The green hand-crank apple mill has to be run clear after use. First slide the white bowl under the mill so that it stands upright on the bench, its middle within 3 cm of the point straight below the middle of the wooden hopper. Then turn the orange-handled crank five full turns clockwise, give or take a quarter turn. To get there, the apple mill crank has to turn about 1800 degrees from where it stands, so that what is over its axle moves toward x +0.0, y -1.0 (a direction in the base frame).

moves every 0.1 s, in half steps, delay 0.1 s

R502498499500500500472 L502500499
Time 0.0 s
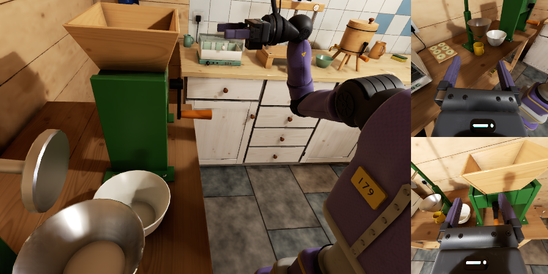C539 R513531387401507485485507599068e584578396 L552565222420507559559517579068e624587230

R497514486506494498500
R490540463513484495500
R484558448518476491500 L503498501
R484564442520472490500
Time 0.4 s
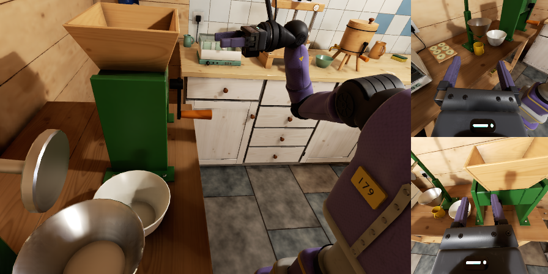C539 R511537381403511477477501597040e585580395 L552565222420507559559517579068e624587230

R483566440520472490500
R483566440522472489500
R484568442522472489500
R484568442522470489500
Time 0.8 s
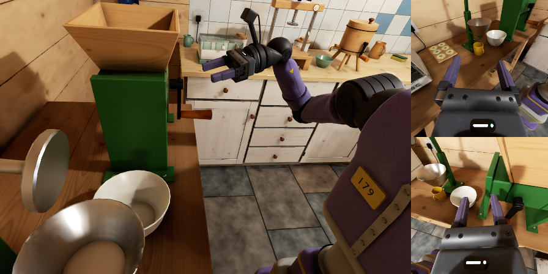C539 R506552368411524461457489590040e586582393 L552564222420507559559517579068e624587230

R484568442521470487500
R484566442521472487500
R484566442522472489500
R484568444522472489500
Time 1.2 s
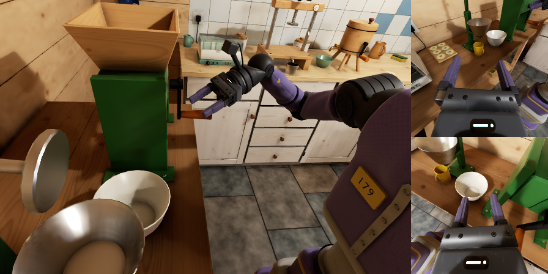C539 R502567355424538447438480576040e583580395 L552565222420507559559517579068e624587230

R484568444522472489500
R485566446522472489500
R485566446522472489500
R484568448522472489500
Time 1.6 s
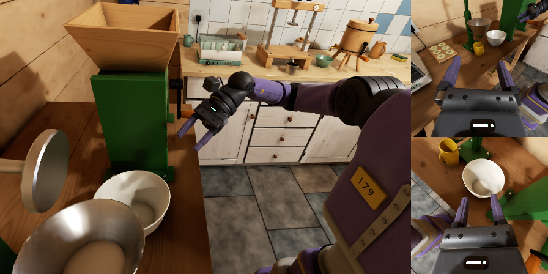C539 R498583342440553440421475557040e574574397 L552565222420507559559517579068e624587230

R484568448522472489500
R485566446522472489500
R486562448522472491500
R488556453520474492500
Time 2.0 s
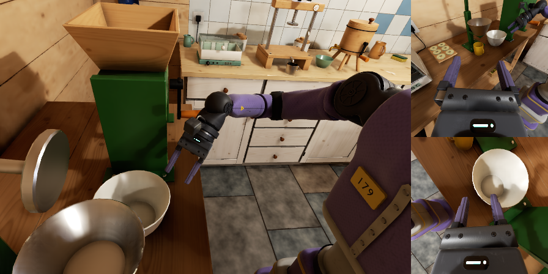C539 R493598330458567439410475534040e561579389 L552565222420507559559517579068e624587230

R492538469513484495500
R497514488506494498500
hold
hold
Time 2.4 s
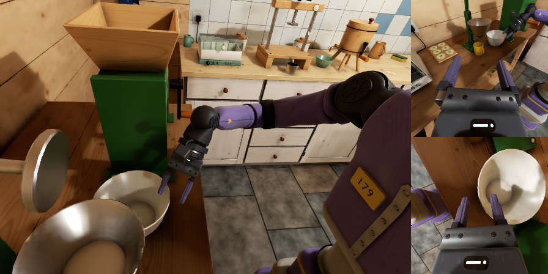C539 R492605324467573441406476522040e554582382 L552565222420507559559517579068e624587230

hold
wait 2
R503498503
R504498505
hold
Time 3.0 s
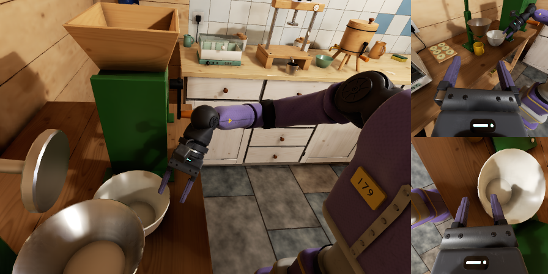C539 R492605324467573441406476523040e554581382 L552565222420507559559517579068e624587230

hold
R499502498
R491520482
R480540467
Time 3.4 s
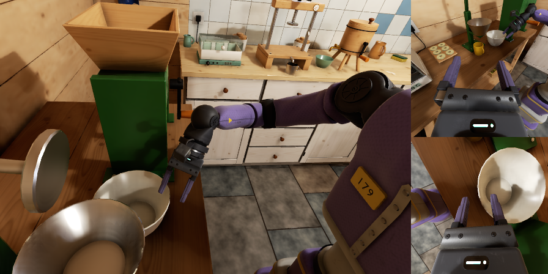C539 R492605324467573441406476523040e554582382 L552565222420507559559517579068e624587230

R480540465
R485532474
R493518488
R499504498
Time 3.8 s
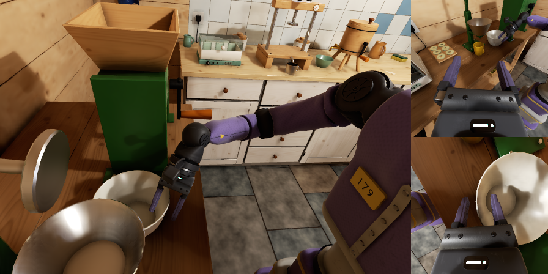C539 R487614317467573441406476523040e551585375 L552565222420507559559517579068e624587230

hold
hold
R503498501500500500460
hold
hold
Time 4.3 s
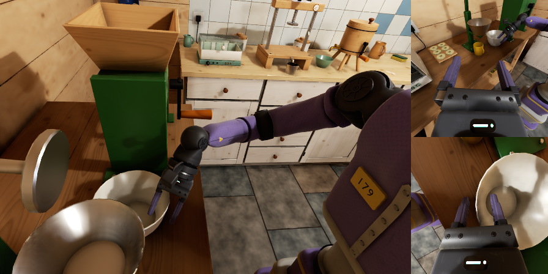C539 R487614317467573441406476523040e550586374 L552565222420507559559517579068e624587230

hold
hold
hold
hold
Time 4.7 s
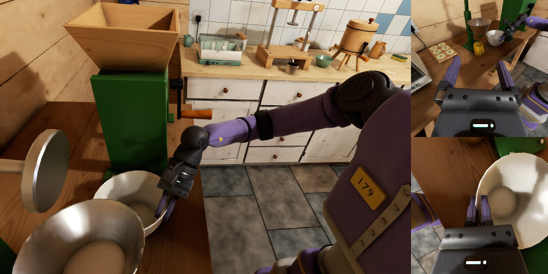C539 R487614317467573441406476523008e550585374 L552565222420507559559517579068e624587230

hold
R524496518
R548494535
R565494545
R573498549
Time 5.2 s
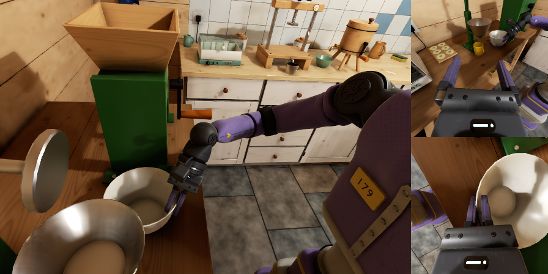C539 R494614321467573441406475523007e555585379 L552565222420507559559517579068e624587230

R576500550e565478556
R574500552
R574500552
R570500552
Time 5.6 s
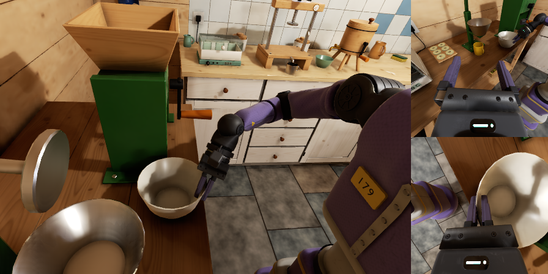C539 R510613332466573441406475523007e569579392 L552565222420507559559517579068e624587230

R552500550
R534500547499500498500
R527498537497498499500e477388524
R523498536e453366506 Le499500498
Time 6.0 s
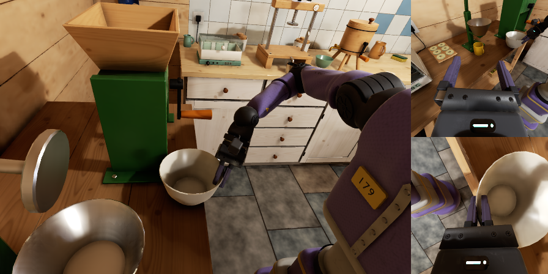C539 R520613343467573440406476522007e577562402 L552565222420507559559517579068e624587230

R516500545502502499500
R511500560
R516500556
R510498563
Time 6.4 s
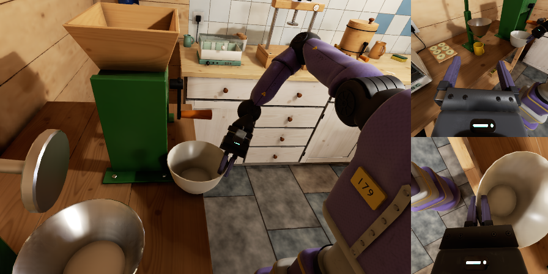C539 R523614353467574441406476523007e573541403 L552565222420507559559517579068e624587230

R500498577
R493500587
R491500587
R491500587
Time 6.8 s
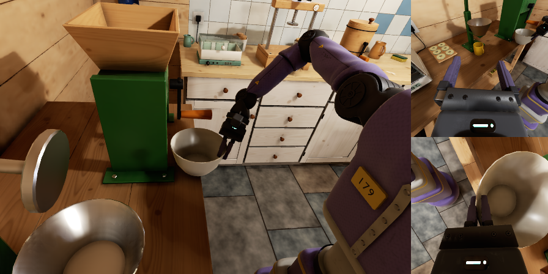C539 R523614370468573440405476522007e578540404 L552565222420507559559517579068e624587230

R491500587
R486500585
R477500582
R458500568
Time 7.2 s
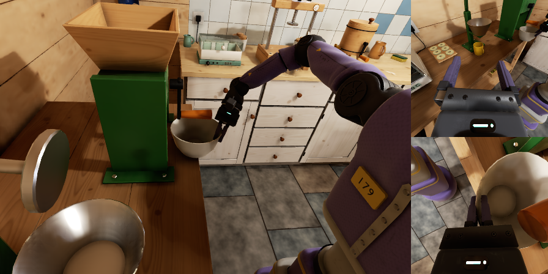C539 R520613389468573440405476522007e577543404 L552564222420507559559517579068e624587230

R441500547 L502500499
R438504522
R445506502
R465504492
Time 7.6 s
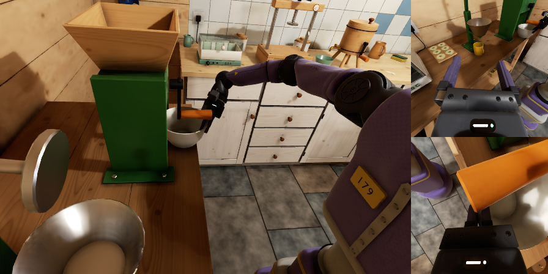C539 R508614398468573440405477522006e570556402 L552565222420507559559517579068e624587230

hold
hold
R501498497
hold
hold
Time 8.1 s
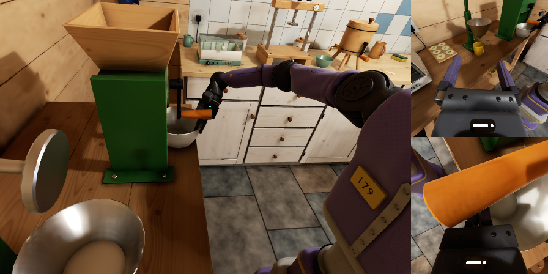C539 R505615398467573440406476523006e566560400 L552565222420507559559517579068e624587230

hold
hold
R504498494
hold
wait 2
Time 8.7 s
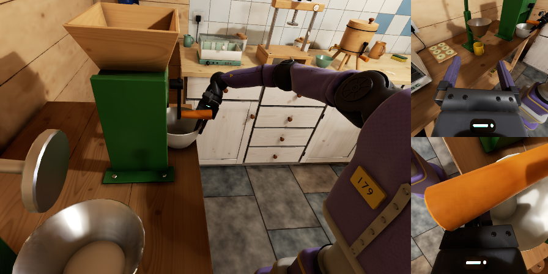C539 R505615397467573440406476523006e566560400 L552565222420507559559517579068e624587230

R504498499500500500540
R504498499500500500540
R502498499500500500540
R502498499500500500540
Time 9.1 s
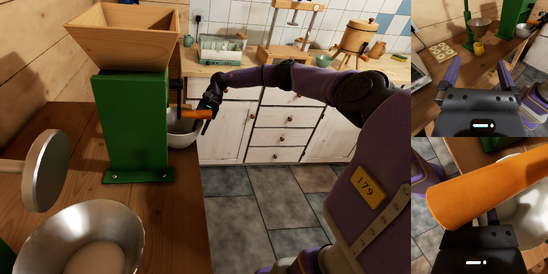C539 R505615397467573440406476523030e567560400 L552565222420507559559517579068e624587230

R504498499500500500531
R504498499
hold
hold
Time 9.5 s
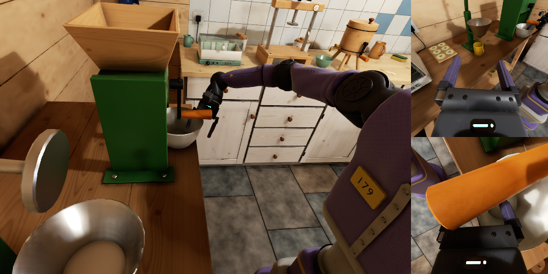C539 R505615397467573440406476523068e567560400 L552565222420507559559517579068e624587230

R505486502
R509466512
R514456520496506501500
R520454524492516501500
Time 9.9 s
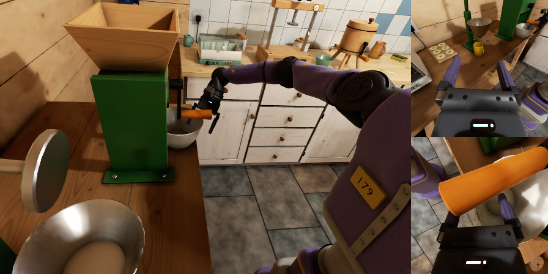C539 R506610399467573440406476524068e568558401 L552565222420507559559517579068e624587230

R523462525487524501500
R524474523483530500500
R523484521483532500500
R521492522483532500500
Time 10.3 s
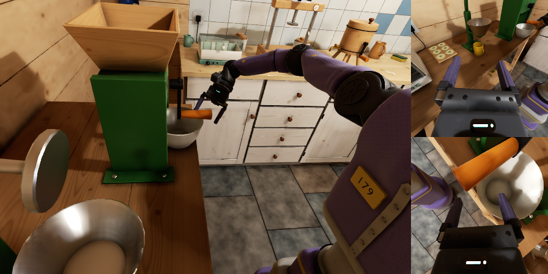C539 R511603405455566441413479544068e574549403 L552565222420507559559517579068e624587230

R519498521483532500500
R518504519483532500500
R515510516483532500500
R511516513483532500500
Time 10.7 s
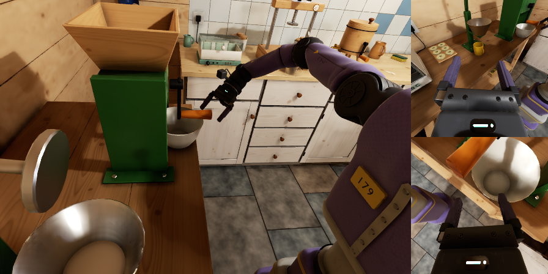C539 R514604409440559445426487566068e577544404 L552565222420507559559517579068e624587230

R507520512483532500500
R504524509483532500500
R499530503483532500500
R494532500483532500500
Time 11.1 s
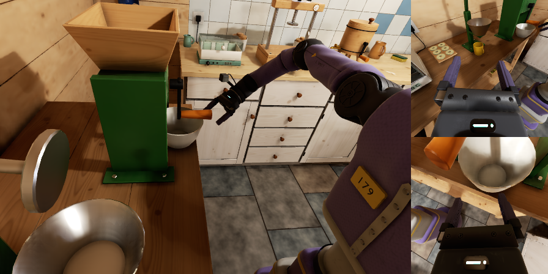C539 R515609412428552454445497584068e578545404 L552565222420507559559517579068e624587230

R488534496483532500500
R482536492483532500500
R474532489487528499500
R466524483489520500500
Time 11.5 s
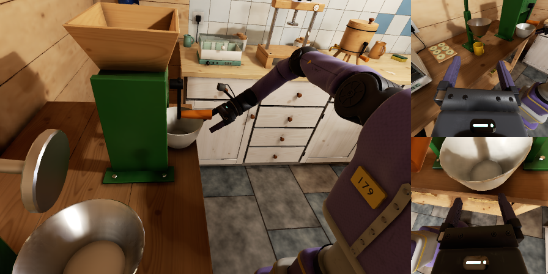C539 R512617411418547467467509594068e577550404 L552565222420507559559517579068e624587230

R461514483494512500500
R462504485498506501500
R457498485
R448498484
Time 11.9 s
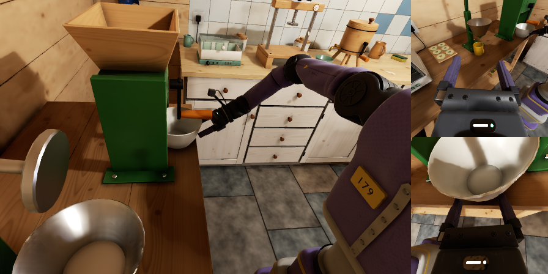C539 R503620408416545472475513596068e574555403 L552565222420507559559517579068e624587230

R441498482
R439498481
R439496481
R441496482
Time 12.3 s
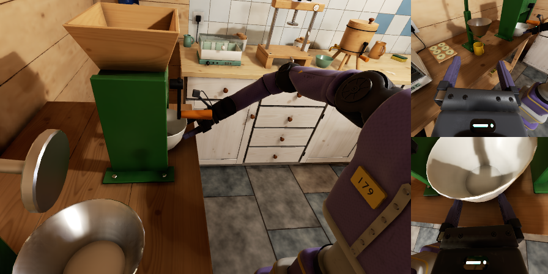C539 R489620404416545471474513596068e569561400 L552565222420507559559517579068e624587230

R446496483
R456498485
R470498490
hold
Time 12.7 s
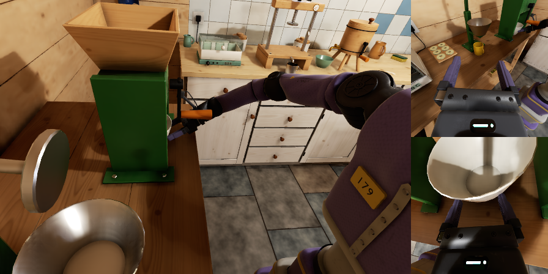C539 R478620401416545471474513596068e560566396 L552565222420507559559517579068e624587230

hold
R504498499
hold
R521498505501500497500
R555498515503498492500
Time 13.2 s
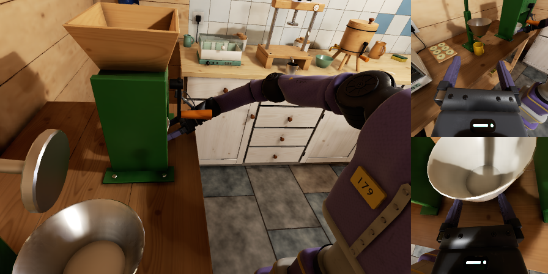C539 R477620401415545472475513596068e559567395 L552565222420507559559517579068e624587230

R585492518505496490500
R601484516506498487500
R606476508504498483500
R606468495505500481500
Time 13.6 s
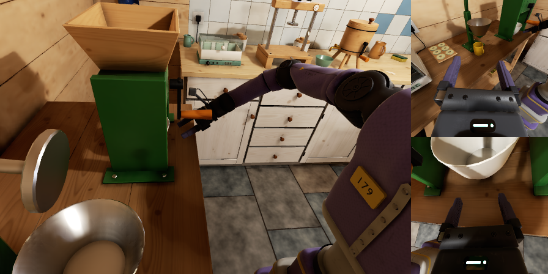C539 R493618404419552472475511596068e571557402 L552564222420507559559517579068e624587230

R596454482506504476500e561408508
R582442468504506473500e556402495
R547442462502510471500e517406483
R498452462502514471500e461414472
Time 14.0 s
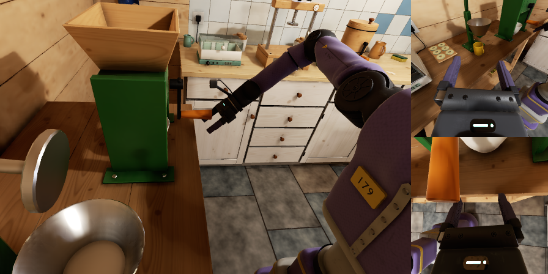C539 R513609401429567477480512597068e584536404 L552565222420507559559517579068e624587230

R463472465500510478500
R450490477498504490500
R462498491
R485498500
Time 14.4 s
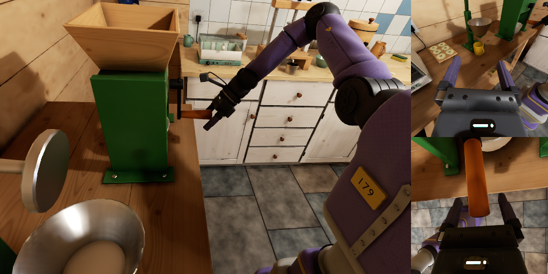C539 R507602394439577482489514598068e573524399 L551565222420507559559517579068e624587230

hold
hold
hold
R502498499
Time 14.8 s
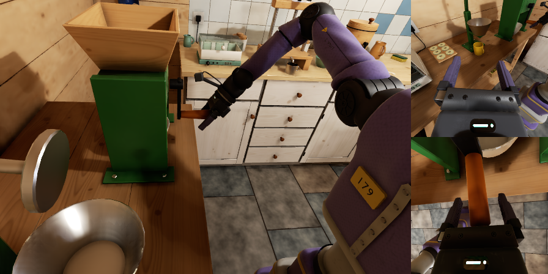C539 R505602394439577482489514598068e572524398 L552565222420507559559517579068e624587230

R502498499500500500460
R502498499500500500460
R504498499500500500460
R504498499500500500460
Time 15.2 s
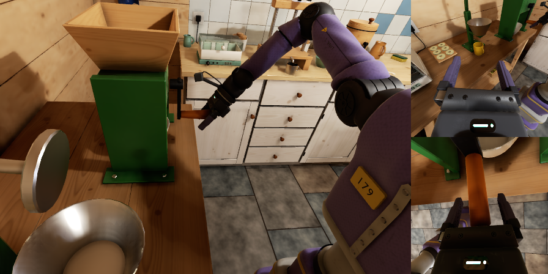C539 R505602394439577482489514598058e571524398 L552565222420507559559517579068e624587230

R503498501500500500460
R502498499500500500469
hold
hold
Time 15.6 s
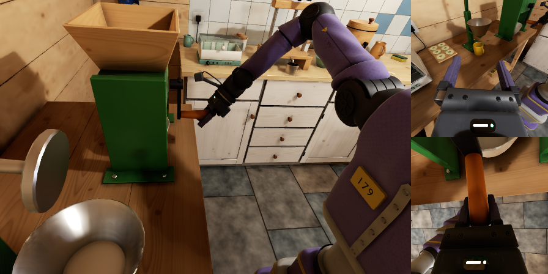C539 R505602394439577482489514598030e571524398 L552565222420507559559517579068e624587230

hold
hold
Re509510507
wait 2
Re509510505
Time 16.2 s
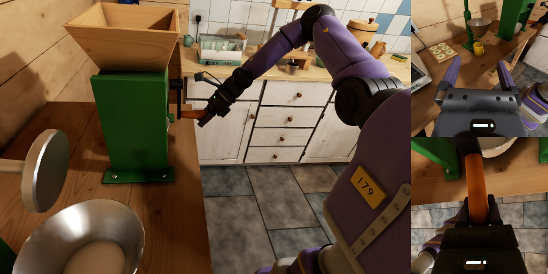C539 R505602394439577483489514598030e573525399 L552564222420507559559517579068e624587230

hold
hold
Re509512507
hold
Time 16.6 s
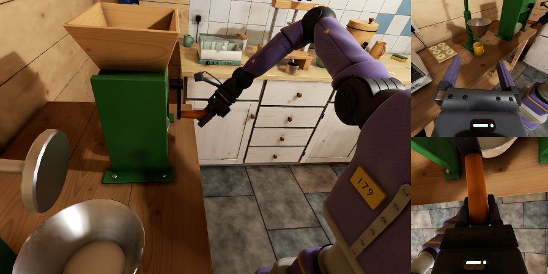C539 R505602394439577483489514599030e574526400 L552565222420507559559517579068e624587230

R504498499498498501500e511514506
Re514516507
Re512518508
Re512520508
